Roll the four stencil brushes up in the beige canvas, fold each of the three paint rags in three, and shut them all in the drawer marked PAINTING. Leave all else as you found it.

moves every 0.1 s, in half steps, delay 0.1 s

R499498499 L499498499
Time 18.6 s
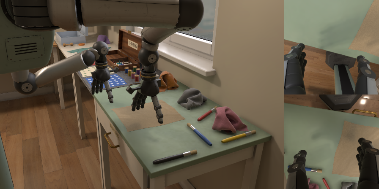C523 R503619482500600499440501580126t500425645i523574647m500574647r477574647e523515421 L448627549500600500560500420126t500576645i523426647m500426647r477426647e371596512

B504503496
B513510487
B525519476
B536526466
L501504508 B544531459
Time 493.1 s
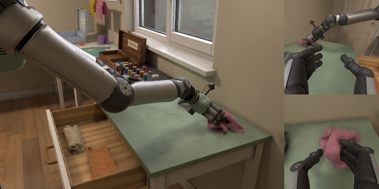C523 R572629498567567531542500409040t500470645i523528646m500527646r477527647e477569412 L490612529563505423423500437046t500532644i523469646m500469646r477469646e378557573

Rt500505500i500496500m500496500r500494500
Rt500505500i500496500m500496500r500494500
Rt500505500i500496500m500496500r500494500
Rt500505500i500496500m500496500r500494499
Rt500505500i500496500m500496500r500494499
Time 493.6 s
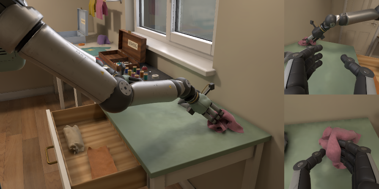C523 R572629498567567531542500409027t500477645i523522646m500522646r477519647e477569412 L490612528563505423423500437046t500532644i523469646m500469646r477469646e378557573

Rt500505500i500496500m500496500r500495500
Rt500505500i500496500m500496500r500496500
Rt500505500i500496500m500496500r500496500
Rt500505500i500496500m500496500r500495500
Rt500505500i500496500m500496500r500495500
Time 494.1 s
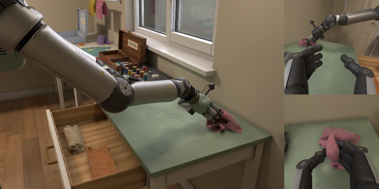C523 R572629498567567531542500409015t500483645i523517646m500516646r477512646e477569412 L490612528563505423423500437046t500532644i523469646m500469646r477469646e378557573

Rt500505500i500496500m500496500r500495500
Rt500505500i500496500m500495500r500495500
Rt500505500i500496500m500495500r500495500
Rt500505500i500495500m500495500r500495500
Rt500506499i500495500m500494499r500494499
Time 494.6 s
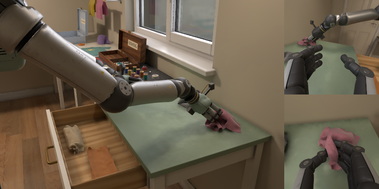C523 R572629498567567531542500409006t500489645i523512646m500512647r477506647e477569412 L490612529563505423423500437046t500532644i523469646m500469646r477469646e378557573

Rt500506499i500495500m500494499
Rt500506499i500495500m500493499
Rt500501499i500495500r500498500
Ri500494500m500497499
Rt500503498i500496499m500496498r500499499
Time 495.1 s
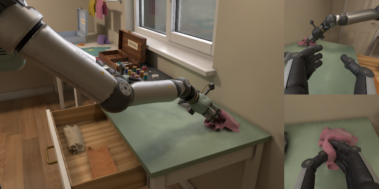C523 R572629498567567531542500409002t500490646i523506647m500510648r477502647e477569412 L490612529563505423423500437046t500532644i523469646m500469646r477469646e378557573

Rt500508498i500498499m500495498r500498499
Rt500511496i500498498m500493497r500497498
Rt500513495i500497498m500492497r500496498
hold
Ri500496498
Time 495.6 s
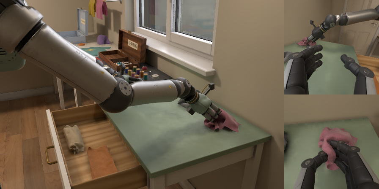C523 R572629498567567531542500409002t500491646i523504647m500510648r477501646e477569412 L490612528563505423423500437046t500532644i523469646m500469646r477469646e378557573

hold
hold
R495488497501500498500e506496494
R491474495502500497500
R488460493503500495500
R483450493504500493500
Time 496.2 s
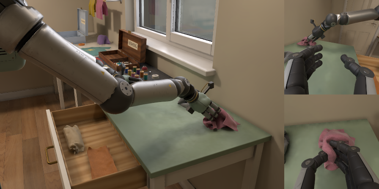C523 R572627498568566531542500409002t500491646i523504646m500510648r477500646e478569409 L490612529563505423423500437046t500532644i523469646m500469646r477469646e378557573

R482444492504500493500
R480446491504500493500
R482446492502500492500e505498471
R479444493503500490500e505496471
R474442492505496491500e503500467
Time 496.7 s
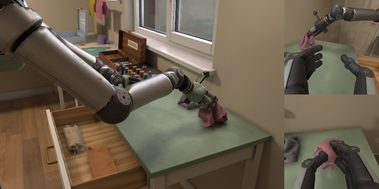C523 R567613496572561533542500409001t500491646i523504646m500510648r477500646e478571400 L490612528563505423423500437046t500532644i523469646m500469646r477469646e378557573

R469442489507490492500e500502459
R468438487509484489500
R466438487510480487500
R461436487510478487500
R460432486511476485500e497492441
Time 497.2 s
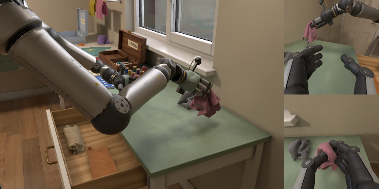C523 R559597494573551545551501414001t500491646i523504646m500510648r477500646e477571387 L490612528563505423423500437046t500532644i523469646m500469646r477469646e378557573

R459434488511476485500e499488442
R459436488510476487500e497488448
R457438487510476487500e496486450
R456442489510476487500e495484451
R451448489510476490500e494484453
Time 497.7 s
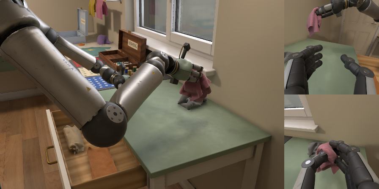C523 R547579492567537564569501428001t500491646i523504646m500510648r477500646e476568371 L490612528563505423423500437046t500532644i523469646m500469646r477469646e378557573

R450452488510476490500e494482453
R447458488511476493500
R444464489510474494500
R441470490510474494500
R441472490510476494500
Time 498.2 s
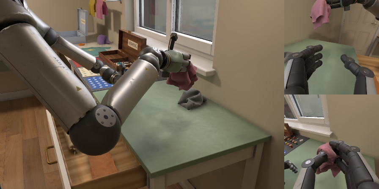C523 R533567489553526581584501445001t500492646i523503646m500510648r477499646e474564358 L490612528563505423423500437046t500532644i523469646m500469646r477469646e378557573

R441472490510476494500
R440472489510474494500
R439472491510474494500e494478467
R440474492510476494500
R454478492509480496500
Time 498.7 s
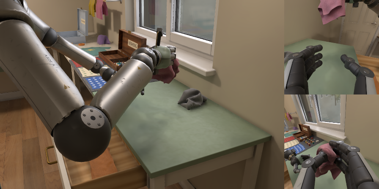C523 R517560487533515593594501466001t500492646i523503646m500510648r477499646e470559347 L490612528563505423423500437046t500532644i523469646m500469646r477469646e378557573

R466484495506486497500
R481492496503492499500
hold
hold
R498498499
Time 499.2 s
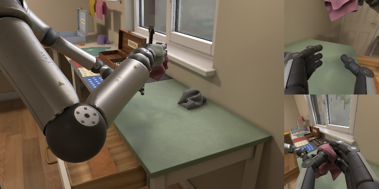C523 R509557486523511597597500477001t500492646i523503646m500510648r477499646e469557344 L490612528563505423423500437046t500532644i523469646m500469646r477469646e378557573

hold
hold
hold
R497498501
hold
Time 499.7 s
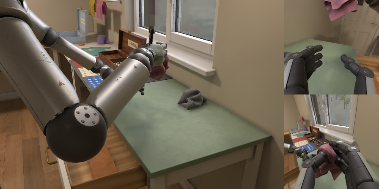C523 R509556486523511597597500477001t500492646i523503646m500510648r477499646e469557344 L490612528563505423423500437046t500532644i523469646m500469646r477469646e378557573

hold
hold
hold
hold
hold
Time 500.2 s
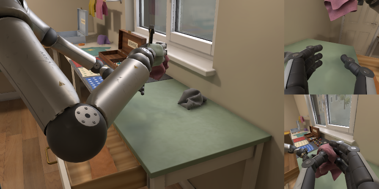C523 R509556486523511597597500477001t500492646i523503646m500510648r477499646e469557344 L490612528563505423423500437046t500532644i523469646m500469646r477469646e378557573

hold
hold
hold
hold
hold
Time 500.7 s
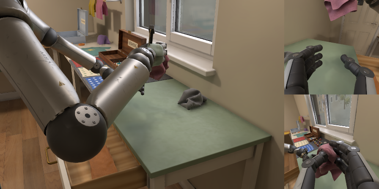C523 R509556486523511597597500477001t500492646i523503646m500510648r477499646e469557344 L490612528563505423423500437046t500532644i523469646m500469646r477469646e378557573

hold
L504488493497500498500
L512474486494500494500
L520460477491500492500
L526450471489500491500
L527446469488500489500
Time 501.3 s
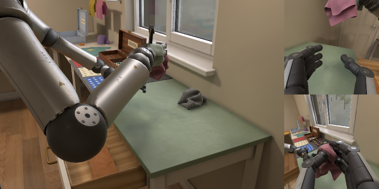C523 R509556486523511597597500477001t500492646i523503646m500510648r477499646e469557344 L493607526563500423423500437046t500532644i523469646m500469646r477469646e379558572

L527448472488500489500
L521458475489500491500
L514468483492500493500
L507484492
hold
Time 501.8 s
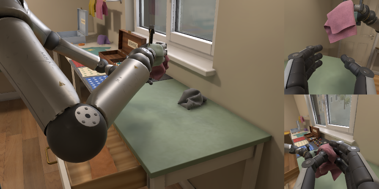C523 R509556486523511597597500477001t500492646i523503646m500510648r477499646e469557344 L499595519563487423423500437046t500532644i523469646m500469646r477469646e382562569

L498498499
hold
L498498499500498500500t500499500i500501500m500501500r500501500
R496500500500504500500 L499500497499494497500t500498500
R494500503500508500500 L499502493498490496500t500499500
R492498507501512498500 L501502487497484494500t500498500r500501500
